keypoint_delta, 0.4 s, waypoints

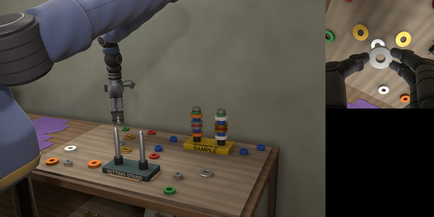R -221 468 1456, 0 100 1, 9 1 -100, 41, tips 0 -32 176, 15 31 178, -15 31 178. Base. Camera 612, -1 29 96, 100 5 0

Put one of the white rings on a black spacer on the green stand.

R553446373500501482496500511t500519494i500485496m500484496 B500500500
